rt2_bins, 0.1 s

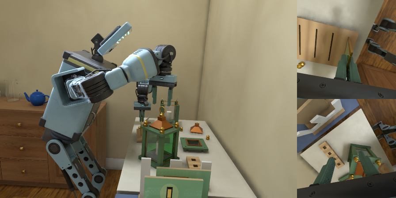R 476 -399 389, 0 0 -100, -93 36 -1, 56. L 368 65 142, 0 -1 -100, -99 -11 0, 4. Base. Camera 439 -1313 622, -2 97 -24, 100 4 5

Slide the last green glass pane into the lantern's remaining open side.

0 128 128 128 128 128 128 125 128 128 134 128 128 128 255 128 128 128
